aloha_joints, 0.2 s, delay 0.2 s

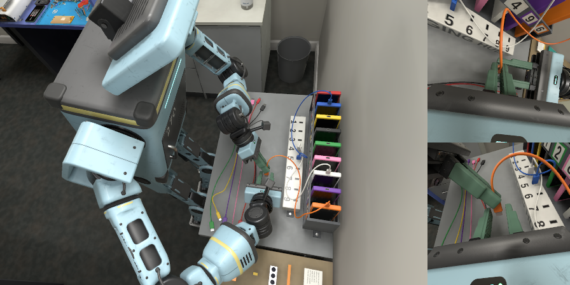R joints 67 53 -86 107 122 -32 -75, 384 -91 90, 0 87 -50, 100 0 1, 26. L joints 45 13 -69 119 5 -81 88, 380 -70 111, 58 -41 -71, -1 -87 50, 6. Torso joints 492. Base. Camera 425 -454 1025, -23 44 -87, 97 20 -16
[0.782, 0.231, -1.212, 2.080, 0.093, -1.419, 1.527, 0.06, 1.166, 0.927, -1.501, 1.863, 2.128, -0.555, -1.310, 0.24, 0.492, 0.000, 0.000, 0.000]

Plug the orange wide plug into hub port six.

[0.785, 0.230, -1.213, 2.079, 0.094, -1.424, 1.525, 0.00, 1.199, 1.010, -1.505, 1.903, 2.168, -0.594, -1.333, 0.24, 0.492, 0.000, 0.000, 0.000]
